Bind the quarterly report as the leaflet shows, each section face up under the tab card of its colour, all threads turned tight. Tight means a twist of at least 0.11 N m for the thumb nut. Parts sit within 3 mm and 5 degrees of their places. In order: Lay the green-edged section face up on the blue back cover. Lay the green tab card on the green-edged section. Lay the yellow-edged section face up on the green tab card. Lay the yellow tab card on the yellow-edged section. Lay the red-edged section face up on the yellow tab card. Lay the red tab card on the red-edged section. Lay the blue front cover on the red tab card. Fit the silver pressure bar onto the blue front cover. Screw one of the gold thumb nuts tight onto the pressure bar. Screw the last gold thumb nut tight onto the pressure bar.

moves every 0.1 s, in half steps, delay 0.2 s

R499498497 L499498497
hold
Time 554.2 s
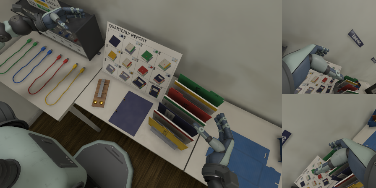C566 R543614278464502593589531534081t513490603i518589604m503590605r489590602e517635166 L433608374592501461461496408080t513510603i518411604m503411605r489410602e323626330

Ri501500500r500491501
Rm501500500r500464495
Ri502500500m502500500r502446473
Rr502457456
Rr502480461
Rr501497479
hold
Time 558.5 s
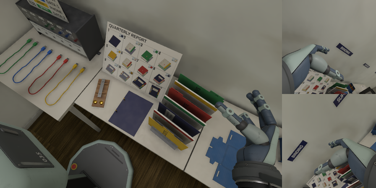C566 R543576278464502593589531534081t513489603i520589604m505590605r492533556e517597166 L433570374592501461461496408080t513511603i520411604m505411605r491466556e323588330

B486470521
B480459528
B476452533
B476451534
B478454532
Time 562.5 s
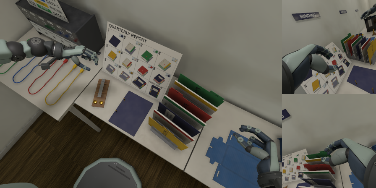C566 R569625272441535573579506561018t513524605i520555605m505554605r491534556e550591157 L445642346555579474419543460030t512482604i520439605m505439605r491466555e357578307

R510544508497494490500 L513566500520510511500
R510542508497494490500 L513566498520510511500e537530515
R509544505496496488500 L513564498520510509500
R509542505496496488500 L511564499518510508500
R511540506498496489500 L511564499518510510500
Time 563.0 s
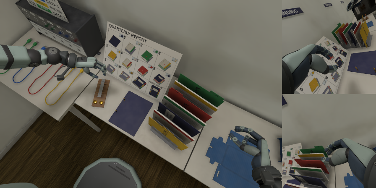C566 R573638274441543569576500565018t513524605i520555605m505555605r491534556e555584169 L449661346543589485411539478030t512482604i520439605m505439605r491466555e368584312

R513538506498494489500 L511564498518510510500
R513536506496494488500 L511562498518510508500
R511530506495496490500 L509550499515508507500
R509522503497496490500 L505534497509506505500
R504510501 L501516498506502502500
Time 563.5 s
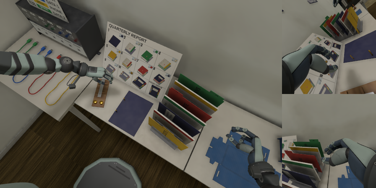C566 R577650276444552564573494568018t513524605i520555605m505555605r491534556e557585181 L452679347533594497406533494030t512482604i520439605m505439605r491466555e379593314

hold
hold
R499498497 L499498497
hold
hold
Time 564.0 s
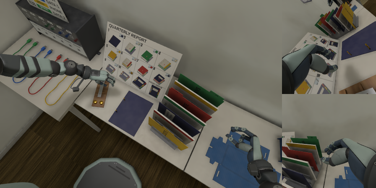C566 R579653276445555562571492570018t513524605i520555605m505555605r491534556e558586184 L453684347531595501405531498030t512482604i520439605m505439605r491466555e382596314

L498498499
hold
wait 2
R497496497 L496498499
R495496496 L495496496
hold
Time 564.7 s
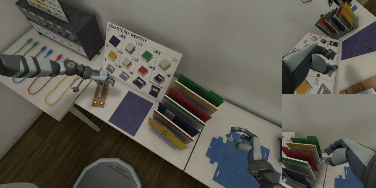C566 R579653276445555563571492570018t513524605i520555605m505555605r491534556e558586184 L453684347531595501405531498030t512482604i520439605m505439605r491466555e382596314

hold
L498500499
hold
R493500502 L498502499
R485506506 L497506501
R475516513 L496512505500502500500
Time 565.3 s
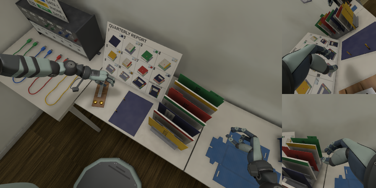C566 R579653276445555563571492570018t513524605i520555605m505555605r491534556e558586184 L453684347531595501405531497030t512482604i520439605m505439605r491466555e382596314

R464524519500502500500 L495520509
R458528524 L496522507
R456528523 L496516505500502500500
R458530524 L497508503
R461528523500502500500
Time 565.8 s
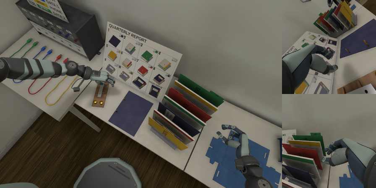C566 R572659280445555563572492569018t513524605i520555605m505555605r491534556e558588188 L452688348531595500405531498030t512482604i520439605m505439605r491466555e383601313

R463526521
R467522523
R475520519
R480516514
R487508508
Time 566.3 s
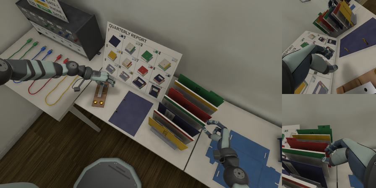C566 R561667287446555563572493569018t513524605i520555605m505555605r491534556e557592196 L452690349531595500405531499030t512482604i520439605m505439605r491466555e384602313

hold
hold
hold
hold
Rt500503500i500498500m500498500
Rt500506500i500495500m500495500
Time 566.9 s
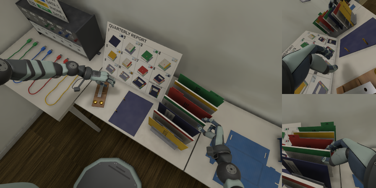C566 R559669289446555563572493569018t513524605i520555605m505555605r491534556e557594199 L452690349531595500405531499030t512482604i520439605m505439605r491466555e384602313

Rt500506500i500494500
Rt500506500i500494500m500495500
Rt500506500i500494500m500495500
Rt500506500i500494500m500495500
Rt500501500i500499500
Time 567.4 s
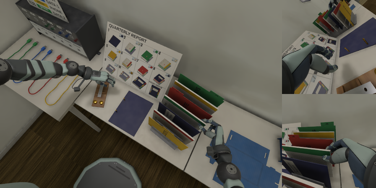C566 R559669289446555563572493569005t513531605i520549606m505549605r491534556e557594199 L452690349531595500405531499030t512482604i520439605m505439605r491466555e384602313

Rt501509497i499496498m500497498r500500499
Rt501516493i498493496m500494496r500500497
Rt502521491i498490496m499492495
hold
Rr500500498
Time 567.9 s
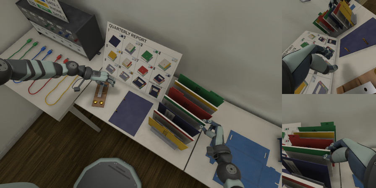C566 R559669289446555563572493569001t513533605i520547605m506547605r491534554e557594199 L452690349531595500405531499030t512482604i520439605m505439605r491466555e384602313

R498496499499500497500r500500498
R498484499494500494500r500500498
R497470501489498488500
R497452501483498482500i497490496r500500498
R497440501476498477500
R498438499473498474500
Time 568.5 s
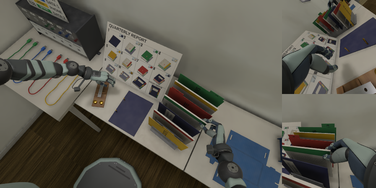C566 R559666289448561560572492569001t513533605i521547606m505547605r492534551e557589198 L452690349531595500405531499030t512482604i520439605m505439605r491466555e384602313

R496444501473498474500r500501498
R495448503473498474500
R495452503473498474500
R494452504475498475500
R489450507477498475500
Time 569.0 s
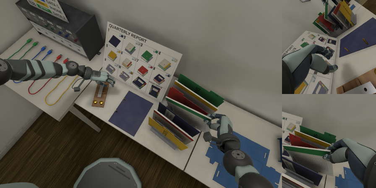C566 R559652289464584542568493573001t512533605i519547606m504547605r492535548e556569196 L452690349531595500405531499030t512482604i520439605m505439605r491466555e384602313

R483442511478500478500
R478432516481500481500
R470420521484500484500
R461412527486500487500
R458406530489500490500e448442535
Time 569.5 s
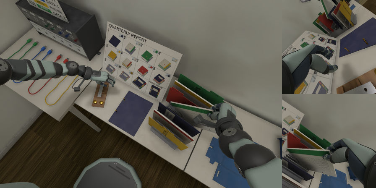C566 R556638291485596522565493575001t512533605i519547606m504547605r492535548e547551205 L452690349531595500405531499030t512482604i520439605m505439605r491466555e384602313

R457404532491500490500e447448533
R457404532489500490500e438450534
R458408530489500490500
R466424524492500491500
R475446517496498494500
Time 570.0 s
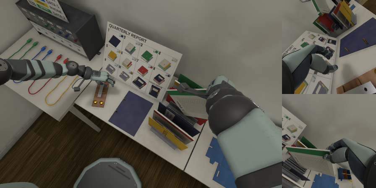C566 R546613300496599510565495576001t512533605i519547606m504547605r492535548e532534213 L452690349531595500405531499030t512482604i520439605m505439605r491466555e384602313

R489472507497498497500
hold
hold
hold
hold
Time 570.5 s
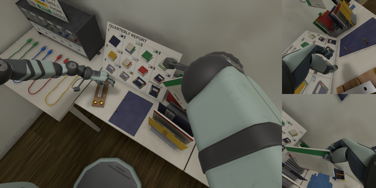C566 R541601304501600505564495577001t512533605i519547606m504547605r492535548e522529217 L452690349531595500405531499030t512482604i520439605m505439605r491466555e384602313

R497498497
R497498497501502503500
R493504496499508508500
R487514495497516516500
R477522494495524526500
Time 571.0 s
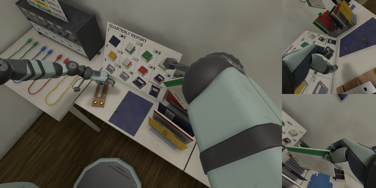C566 R541601304500600506565495576001t512533605i519547606m504547605r492535548e523529217 L452690349531595500405531499030t512482604i520439605m505439605r491466555e384602313

R469530492495532534500
R467532493493536538500
R467534491493536538500
R465534490493536538500
R466534488493536538500
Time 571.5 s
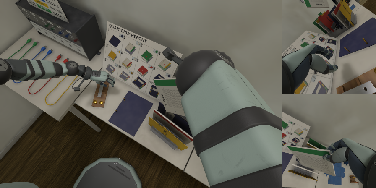C566 R533608303476597504580518557001t512533605i519547606m504547605r492535548e524532221 L452690349531595500405531499030t512482604i520439605m505439605r491466555e384602313

R466534488493536538500
R466534488493534538500t502519492m500494498r500501499
R465534490493534540500
R465536490493536540500
R466538488496536537500
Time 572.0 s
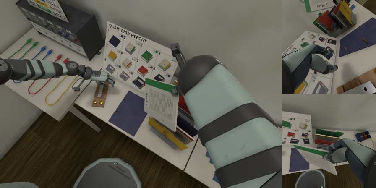C566 R522617301445583511582551526001t512533605i519546606m504546605r492536547e530539224 L452690349531595500405531499030t512482604i520439605m505439605r491466555e384602313

R464540488499536535500
R462542487501536534500
R460546486503538535500
R460550486506538532500
R460554486509540529500
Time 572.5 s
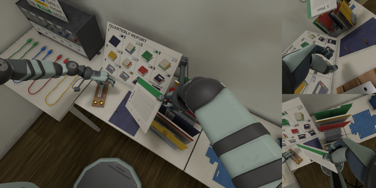C566 R512628299427561531564577498001t512533605i519546606m505547605r491536547e541551222 L452690349531595500405531499030t512482604i520439605m505439605r491466555e384602313

R460556488513540525500
R458558488515542524500
R456560487516544522500
R454564486518544521500
R453566488521544518500
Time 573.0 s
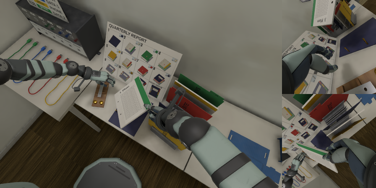C566 R501643297432537564537592486001t512533605i519546606m505547605r491536547e550567218 L452690349531595500405531499030t512482604i520439605m505439605r491466555e384602313

R453568488522544516500e498600518
R453568490522544516500
R455568491522544516500
R459564490523540514500
R465560490522536510500e452634505
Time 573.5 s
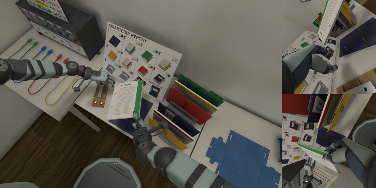C566 R488660296462513591515599492001t512533605i519547606m505547605r491536547e550592222 L452690349531595500405531499030t512482604i520439605m505439605r491466555e384602313

R473560493520530505500e436626508
R477564494521526501500e420610517
R482562496523522495500
R488562498522518491500
R492552499520514490500
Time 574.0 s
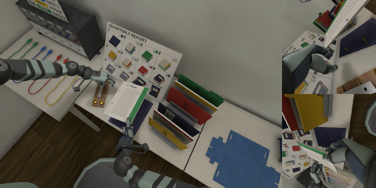C566 R481678294494494600506600506001t512533605i519546606m505547605r491536547e536625225 L452690349531595500405531499030t512482604i520439605m505439605r491466555e384602313

R494536500516508491500
R498520499511504493500
hold
hold
hold
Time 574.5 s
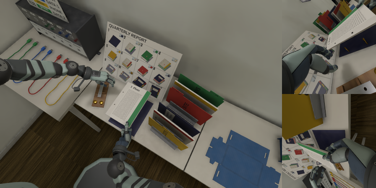C566 R479691294504480598514597520001t512533605i519546606m505547605r491536547e519640226 L452690349531595500405531499030t512482604i520439605m505439605r491466555e384602313

hold
hold
hold
hold
R503500499
hold
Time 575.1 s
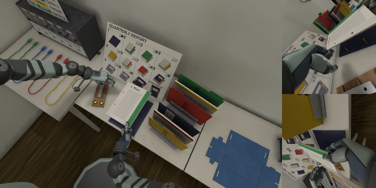C566 R479691294504479598515597520001t512533605i519546606m505547605r491536547e518640226 L452690349531595500405531499030t512482604i520439605m505439605r491466555e384603313

hold
hold
R500504494500500500500
R499510491497500501500
R498520489495498503500
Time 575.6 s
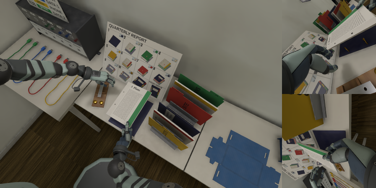C566 R479691294504479598515597520001t512533605i519546606m505547605r491536547e519640226 L452690349531595500405531499030t512482604i520439605m505439605r491466555e384602313

R498524487495498503500
R499524489497500503500
R501518492497500503500
R500510494
R501504496
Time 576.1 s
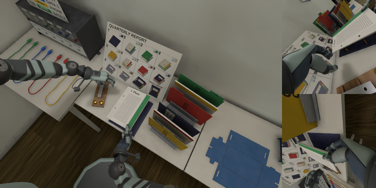C566 R479697292504484599512598515001t512533605i519546606m505547605r491536547e518641224 L452690349531595500405531499030t512482604i520439605m505439605r491466555e384602313

R501502498
hold
hold
hold
hold
R499500497
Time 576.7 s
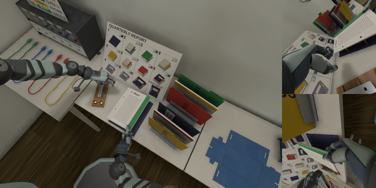C566 R479699292504485599512598514001t512533605i519546606m505547605r491536547e518642224 L452690349531595500405531499030t512482604i520439605m505439605r491466555e384603313

R497502497
R497504497496500499500
R499504497492500497500
R501504498494502498500
R501504498496500499500
hold
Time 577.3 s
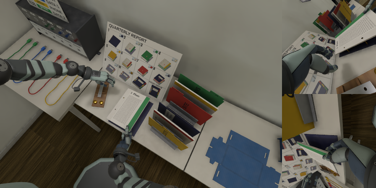C566 R478700291504488599513599511001t512533605i519547606m505547605r491536547e518642224 L452690349531595500405531499030t512482604i520439605m505439605r491466555e384602313

R501498496
hold
hold
hold
R501500498491500495500
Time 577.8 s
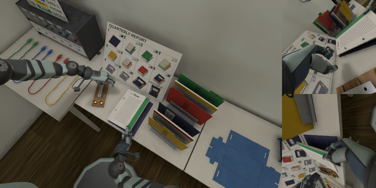C566 R479701291504491599514599509001t512533605i519546606m505547605r491536547e519641224 L452690349531595500405531499030t512482604i520439605m505439605r491466555e384603313

R501502498482500492500
R501506498473500491500
R499508497468500489500
R501510498466500488500
R501512498466500488500
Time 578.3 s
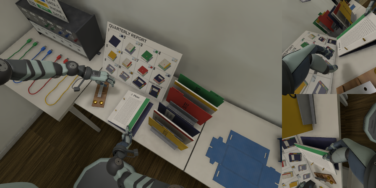C566 R478702291503507600520598493001t512533605i519547606m505546605r491536547e521639225 L452690349531595500405531499030t512482604i520439605m505439605r491466555e384603313

R501512496472500490500
R501510496480498491500t500518493i498488495
R501506496489498494500
R499502497496500499500
hold
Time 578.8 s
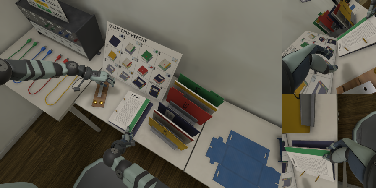C566 R479706291505531595529591469001t513534604i520548606m505547606r491536547e522642219 L452690349531595500405531499030t512482604i520439605m505439605r491466555e384603313

hold
Rt500513495i498490496m500494497
R501496498t500504499i499497499m500498499
Rt500499500i500501500m500501500
hold
Rt500499500m500501500
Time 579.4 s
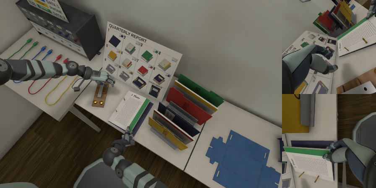C566 R479706291505531595529590469002t513533605i520549606m505547606r491536547e522642219 L452690349531595500405531499030t512482604i520439605m505439605r491466555e384603313

R499498496t500499500i500500499
R500498487t500497500i500503500m500503500
R500498475t500493499i499506499m500506499r500499502
R504490463500496500500t500493500i499507499m500506499r500498505
R510480453501490498500r500498506
R531462447503476497500i500502499r500499505
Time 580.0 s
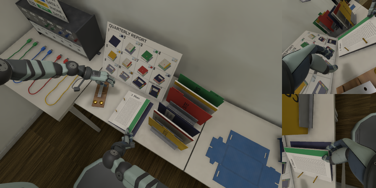C566 R479706288504531595530590469013t513528604i520555606m505553606r492536548e523642219 L452690349531595500405531499030t512482604i520439605m505439605r491466555e384603313

R552444448503462497500i501499500m501500500r500500504
R568430449502452494500i501497500r500500503e601408439
R574424449503448492500m500499500
R577422452505448491500
R579422459506448489500
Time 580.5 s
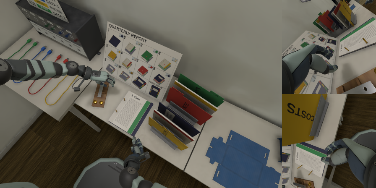C566 R490691275475530592541589482019t513524605i520556605m506555605r492534555e543625212 L452690349531595500405531499030t512482604i520439605m505439605r491466555e384603313

R584428469507452485500
R589432480508456482500
R592438489512460479500
R596442499514464477500
R601446509519468475500
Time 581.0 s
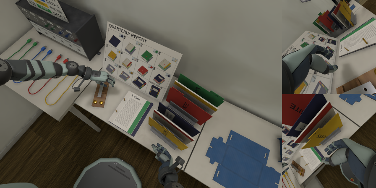C566 R513671266440530574555583510018t513524605i520555605m505554605r492534555e557596183 L452690349531595500405531499030t512482604i520439605m505439605r491466555e384603313

R604450518522470472500
R607454528525474469500
R609458535526478467500
R607462540527480465500
R599466544525484464500e508504539
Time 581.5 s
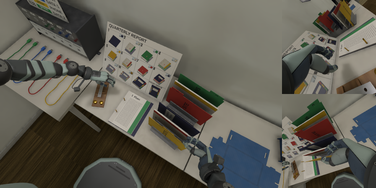C566 R541658271429534562567560543018t513524605i520555605m505554605r492534555e555589170 L452690349531595500405531499030t512482604i520439605m505439605r491466555e384603313

R591472548523488463500e509508543
R584476550523490463500
R578480556521492463500
R569486557517496462500
R562490561515502463500
